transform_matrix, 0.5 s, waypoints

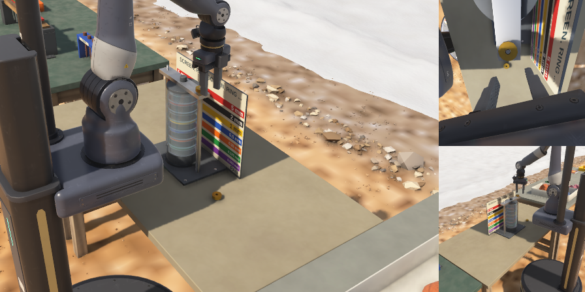R 378 18 323, 1 0 -100, 96 27 1, 46. Base. Camera -413 -1075 975, 51 67 -53, 81 -58 5
matrix: -0.268 0.963 0.006 0.378 0.963 0.268 0.003 0.018 0.001 0.006 -1.000 0.323; gripper: 0.046
base: 0.000 0.000 0.000

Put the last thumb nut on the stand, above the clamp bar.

matrix: -0.750 0.662 0.007 0.370 0.662 0.750 -0.001 -0.035 -0.006 0.004 -1.000 0.223
